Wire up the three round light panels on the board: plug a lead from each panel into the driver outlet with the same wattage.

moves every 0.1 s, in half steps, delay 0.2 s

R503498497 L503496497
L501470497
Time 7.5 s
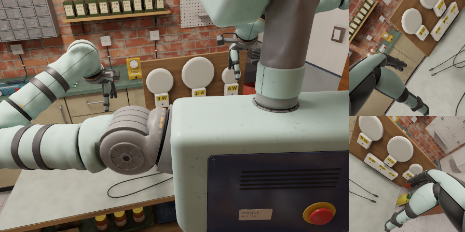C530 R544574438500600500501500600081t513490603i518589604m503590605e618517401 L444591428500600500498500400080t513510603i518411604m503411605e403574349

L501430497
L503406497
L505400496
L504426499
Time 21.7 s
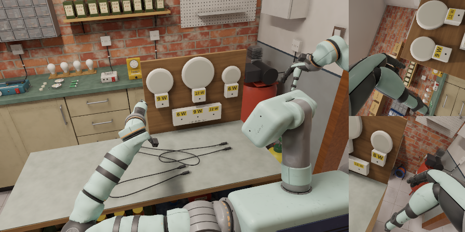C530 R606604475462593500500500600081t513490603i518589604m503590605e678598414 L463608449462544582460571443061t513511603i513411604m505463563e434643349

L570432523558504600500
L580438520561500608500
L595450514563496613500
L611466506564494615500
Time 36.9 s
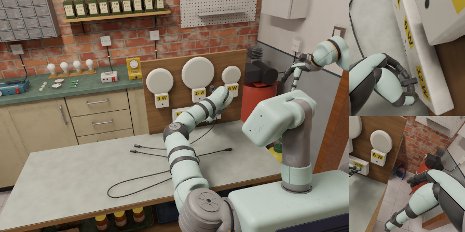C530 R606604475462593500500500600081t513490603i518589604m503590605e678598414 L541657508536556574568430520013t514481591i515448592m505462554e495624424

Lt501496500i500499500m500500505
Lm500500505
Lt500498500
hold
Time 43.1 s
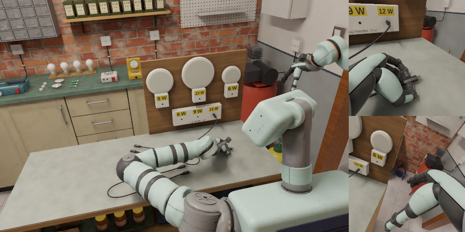C530 R606604475462593500500500600081t513490603i518589604m503590605e678597414 L550674465571569513519500402002t514473590i516454591m505463558e456641404

L500492496t502490496i501510494m500500498
L502482493t501493497i500508495m500500498
L504470477m500500498
L509462454499498498500m500500498
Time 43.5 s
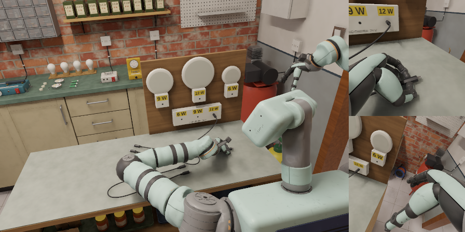C530 R606604475462593500500500600081t513490603i518589604m503590605e678597414 L550673464571569513519500402002t514473590i516454592m505463556e456640404

L509448450496490495500t502492497
L507430457493482492500t502490496i502510494
L500426477489472487500t502488494i502512492
L489434500485462482500t502487493i503513491
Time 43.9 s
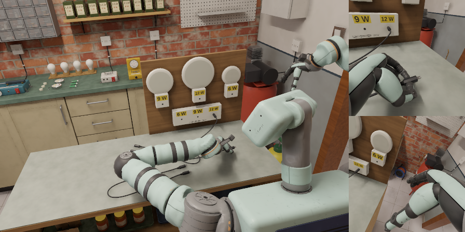C530 R606604475462593500500500600081t513490603i518589604m503590605e678597414 L552664456572568516524497403002t514473590i516454592m505463553e456634403

L477446519482456479500t502485492i502515489m500499499
L471458532482456481500t503483491i503516488
L471466536484456480500
L471468536484456480500
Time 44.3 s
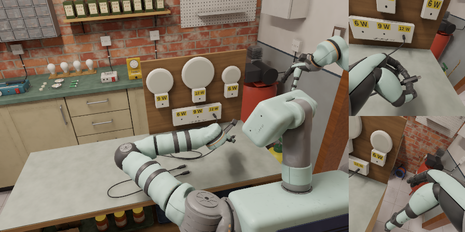C530 R606604475462593500500500600081t513490603i518589604m503590605e678597414 L549651458574561530550481415002t514472590i516454592m505462553e458627405

L469468537482456481500
L469466537484454480500
L471468536484454480500
L471466536484456480500
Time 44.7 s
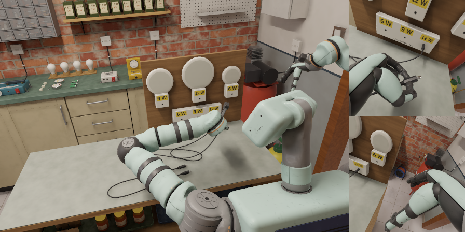C530 R606604475462593500500500600081t513490603i518589604m503590605e678597414 L542644467569555546570462440002t514472590i516454592m505462552e461623407

L471466536484456480500
L471468536484456480500
L471468538484456480500
L472468540484456480500
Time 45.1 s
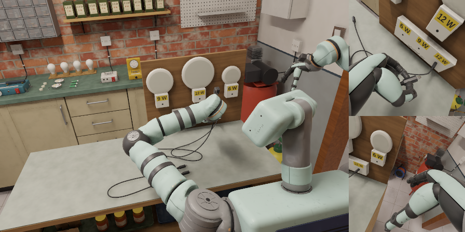C530 R606604475462593500500500600081t513490603i518589604m503590605e678597414 L535637477559552562578444472002t514472590i516454592m505462552e466618410

L471474549485458482500
L473484559486464486500
L478494557492474490500
L485500546497484492500
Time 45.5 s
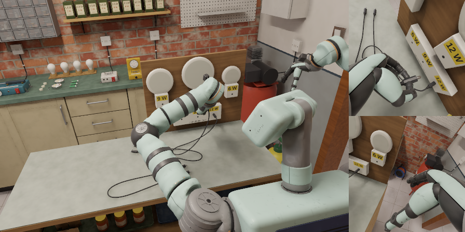C530 R606604475462593500500500600081t513490603i518589604m503590605e678597414 L529632488545554572573432505002t514472590i516454592m505462552e474614414

L492502524
L496500506
L497498497501500502500t503487493i503513490
L499498496t502491496i502510494
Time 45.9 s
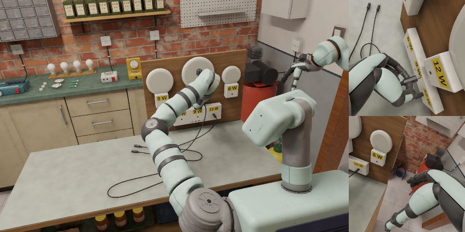C530 R606604475462593500500500600081t513490603i518589604m503590605e678597414 L526632497540554574569429515002t514472590i516454592m505462552e478614416

Lt502493497i501508495
L498498505499500498500i501508495
L496498512497500499500
L493498515496500500500
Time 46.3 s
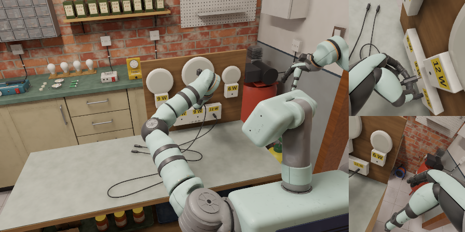C530 R606604475462593500500500600081t513490603i518589604m503590605e678597414 L526632497540554574569429515002t515472590i515454592m505462552e479614417

L493498515495500498500
L497496510
L498496501
L499496496500500500500
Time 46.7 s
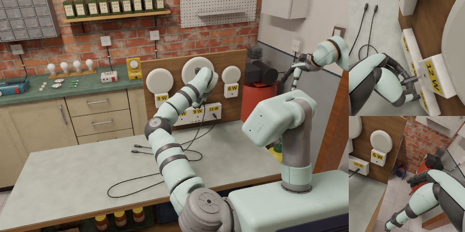C530 R606604475462593500500500600081t513490603i518589604m503590605e678597414 L525633501540557572568429518002t515473590i515454592m505462552e482614418

hold
hold
L497496499501502502500
L498496501503502501500
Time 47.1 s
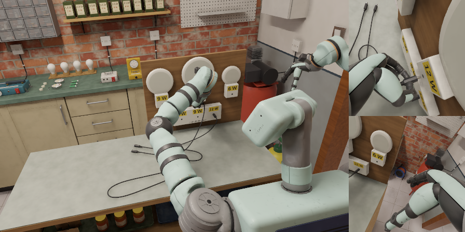C530 R606604475462593500500500600081t513490603i518589604m503590605e678597414 L525633501540557572568429518002t515473590i515454592m505462552e482614418

L497496503
L497498503
L497498503
L496496506
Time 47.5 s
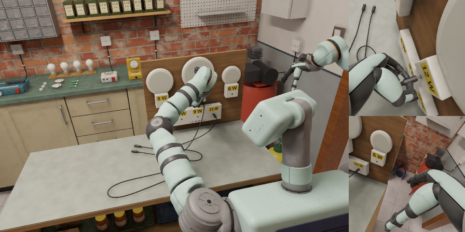C530 R606604475462593500500500600081t513490603i518589604m503590605e678597414 L525633502541556572569429517002t515473590i516454592m505462552e482614418

L496496508i502508494
L497498510t502491496i502510493
L495498510t503489496i503512492
L496498512t503487495i502514491
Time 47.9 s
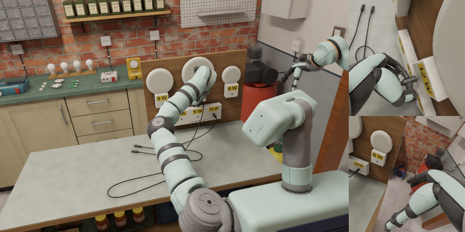C530 R606604474462593500500500600081t513490603i518589604m503590605e678597414 L524632504541556572569429517002t514472589i517453591m505462552e484614419

L496498512t504486493i503516489
L496498512t504484492i504517488
hold
hold
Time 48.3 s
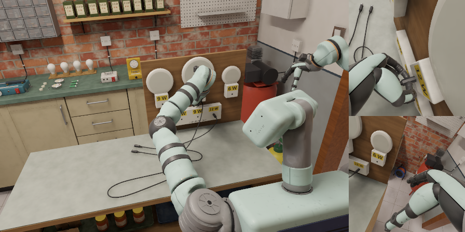C530 R606604474462593500500500600081t513490603i518589604m503590605e678597414 L524632505541556572568429517002t514472589i516453591m505462552e485614419

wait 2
L497498499
L499498496
L499498496
hold
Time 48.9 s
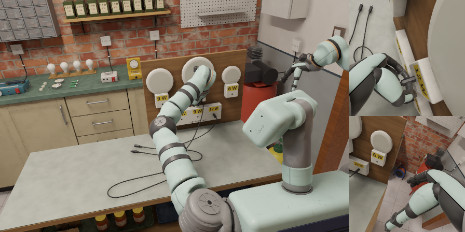C530 R606604475462593500500500600081t513490603i518589604m503590605e678597414 L524633505541556572569429517002t514472590i516453591m505462552e484614419

L499496496
hold
Lt503488495i503513491
Lt502492497i502509494m500500499
Lt502494498i502508495
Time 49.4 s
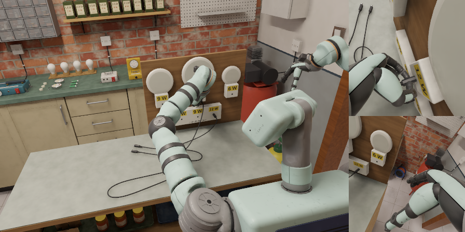C530 R606604475462593500500500600081t513490603i518589604m503590605e678597414 L524633505541556572569429517002t515472590i516453592m505462552e484614419

L497496497t502492497i502510494
Lt502490496i502512492m500500501
Lt503488494i502513490
Lt503486493i503515489
Lt503484492i503516488
Lt502492497i502509495
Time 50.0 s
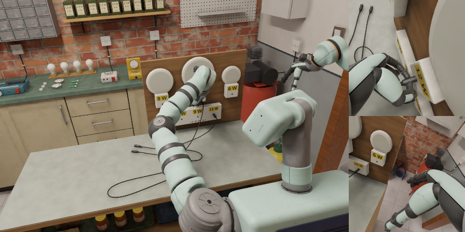C530 R606604475462593500500500600081t513490603i518589604m503590605e678597414 L524633505541556572569429517002t515473590i516454591m505462553e484614419

Lt500501500i501500500
Li500499500
Lt500502500i500498500
Lt500502500i499498500
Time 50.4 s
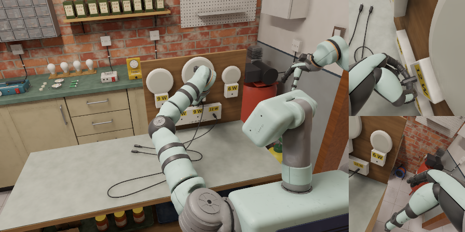C530 R606604475462593500500500600081t513490603i518589604m503590605e678597414 L524632505541556572569429517003t515473590i517453592m505462553e484614419

Lt500503500i499497499
Lt499507500i498491499m500501503
Lt500505501i499492500m500502506
Lt500502500m500502506
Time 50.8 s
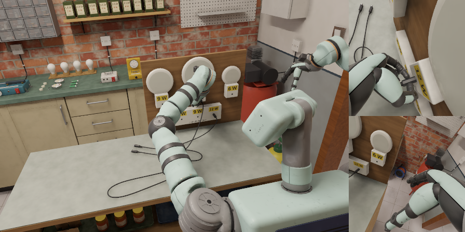C530 R606604475462593500500500600081t513490603i518589604m503590605e678597414 L524632505541556572569429517009t514477590i515448591m505462553e484614419

Lt500499500m500501506
Lm500500504
hold
hold
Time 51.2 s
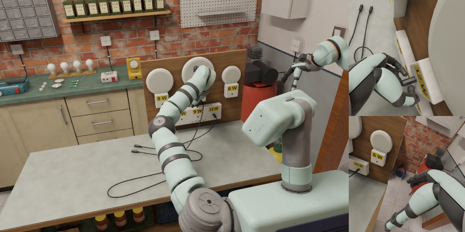C530 R606604475462593500500500600081t513490603i518589604m503590605e678597414 L524632505541556572569429517013t514479590i515443592m505464561e484614419

Lm500499501
L497494492
L493490488m500500501
L490484480
L488480473500502500500
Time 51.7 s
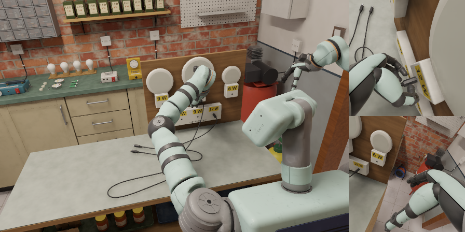C530 R606604475462593500500500600081t513490603i518589604m503590605e678597414 L523632504541556572569429517013t514479590i515443592m505463562e483613418

L492476454504510505500
L500470430509522512500
L504468413512530515500e441494462
L508468407513534517500e444492459
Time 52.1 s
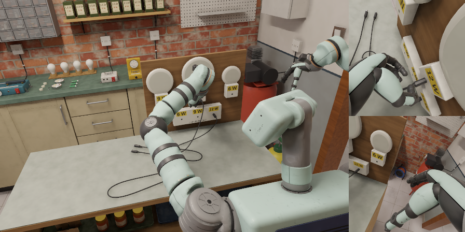C530 R606604475462593500500500600081t513490603i518589604m503590605e678597414 L522627494544555571573432508013t514479590i515443592m505463563e474611413

L505472409511536519500e447492456
L496480410514540520500e446500452
L484498416515542522500
L467518427515542522500
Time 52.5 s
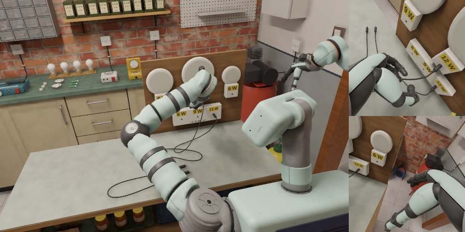C530 R606604475462593500500500600081t513490603i518589604m503590605e678597414 L523621474554555564580444480013t514479590i515443592m505463563e461609403

L452534434514542520500
L442544442514542520500
L439548446515542522500
L439550446515542522500
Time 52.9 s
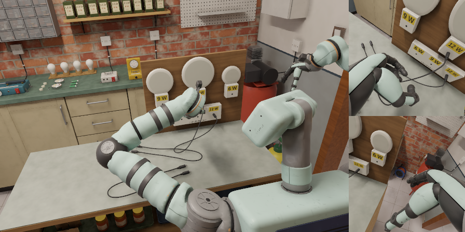C530 R606604475462593500500500600081t513490603i518589604m503590605e678598414 L514629459563557552577461449013t514479590i515443592m505463563e446616385

L439550446517542522500
L439550446517542522500
L441550445515542522500
L443550444514542520500
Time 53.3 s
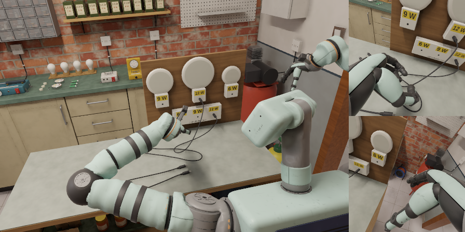C530 R606604475462593500500500600081t513490603i518589604m503590605e678598414 L500641447568563539561482423013t514479590i515443592m505463563e437617355

L448544451513536519500
L454534462512528515500
L468522476508520510500
L486506490
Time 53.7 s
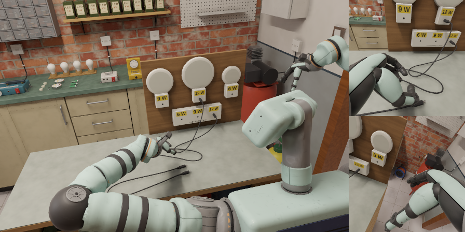C530 R606604475462593500500500600081t513490603i518589604m503590605e678597414 L489651437567569527539498408013t514479590i515443592m505463563e443606335

L499500496501502502500
L501498497
hold
hold
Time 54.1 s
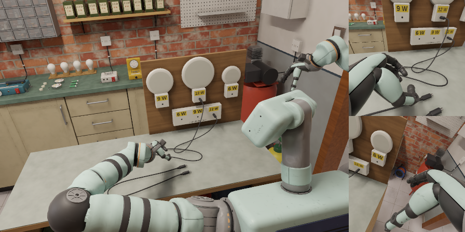C530 R606604475462593500500500600081t513490603i518589604m503590605e678597414 L487652436567570526535501406013t514479590i515443592m505463563e443606333

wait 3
L524506506
L545516513
L551532517
L551546517499500498500
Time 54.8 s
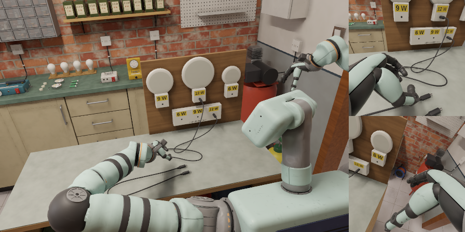C530 R606604475462593500500500600081t513490603i518589604m503590605e678597414 L490654437567570525535500406013t514479590i515443592m505463563e442608338

L534556511
L512562504
L503554497
L500540496
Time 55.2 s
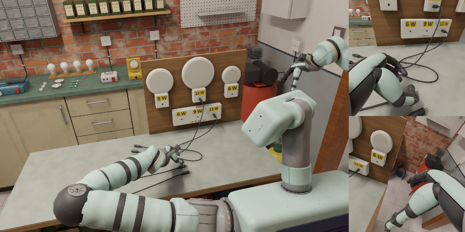C530 R606604475462593500500500600081t513490603i518589604m503590605e678597414 L499665440568569525535499406013t514479590i515443592m505463563e437618348

L501524497
L501514497
L502512499
Lt495502501
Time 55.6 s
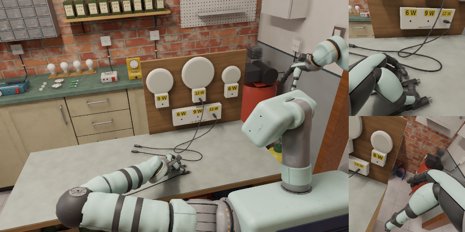C530 R606604474462593500500500600081t513490603i518589604m503590605e678597414 L499673440568569525535499406012t518477590i515443592m505463563e436621349

L502506499503500501500
Li499500500
hold
hold
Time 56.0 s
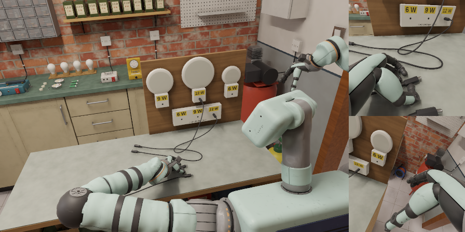C530 R606604475462593500500500600081t513490603i518589604m503590605e678598414 L499674440568569525535499406012t515478590i515443591m505464562e436622350

Lt500496500i500504500
hold
Li500505500
Lt500497500i501504500
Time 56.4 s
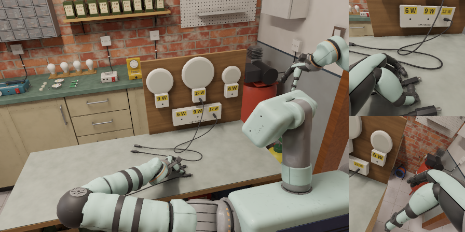C530 R606604475462593500500500600081t513490603i518589604m503590605e678597414 L499674440568569525535500406010t515477590i514444591m505464562e436622350

Li501504500
Lt499499500i500504500
Lt499503500i500504501
hold
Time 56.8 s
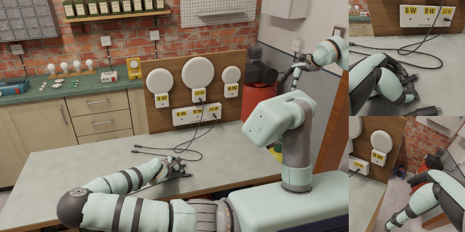C530 R606604475462593500500500600081t513490603i518589604m503590605e678597414 L499674440568569525535500406005t515474591i515449591m505464562e436622350

L501498497t500497498i501503498m500500499
Lt501490496i502507495m500500497
Lt501486494i502510493
Lt500491497i501507497m500500497
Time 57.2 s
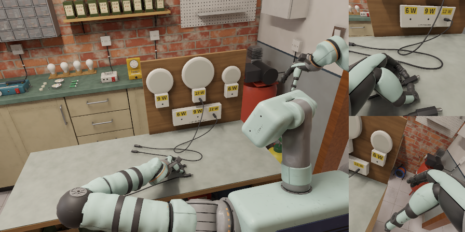C530 R606604475462593500500500600081t513490603i518589604m503590605e678597414 L499674440568569525535500406004t515475590i516452591m505463562e436622350

Lt500492497i500506497m500500497
hold
Lm500500497
hold
